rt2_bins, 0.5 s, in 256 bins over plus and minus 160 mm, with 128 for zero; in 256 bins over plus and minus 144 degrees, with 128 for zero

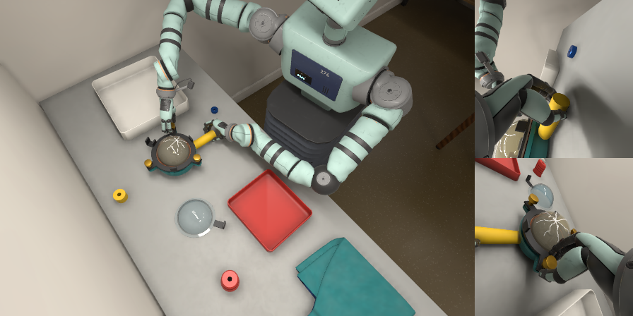R 500 -316 87, -1 -1 -100, 86 51 -2, 31, tips 14 17 104, 18 62 105, 3 61 105. L 406 -215 20, 36 -38 -85, 17 92 -35, 25, tips 12 -19 104, 18 -57 105, 3 -58 105. Base. Camera 810 274 979, -36 -32 -88, -67 74 1

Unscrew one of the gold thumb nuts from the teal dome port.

0 129 128 128 128 128 79 153 127 128 128 128 127 128 128 128 128 128 128 128 128 128 128 222 128 128 128 128 128 128 128 128 128 128 128 128
